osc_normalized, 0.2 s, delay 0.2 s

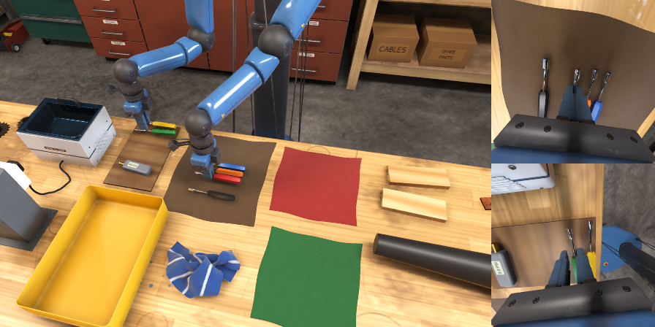R 371 -398 937, 0 0 -100, -100 -2 0, 17. L 544 -128 916, 1 0 -100, -100 10 -1, 5. Camera 1181 131 1799, -61 -13 -78, -16 99 -4

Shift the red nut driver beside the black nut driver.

[0.000, 0.000, 0.000, 0.000, 0.000, 0.000, 0.64, 0.067, 0.097, -0.012, 0.000, 0.000, 0.000, 1.00]
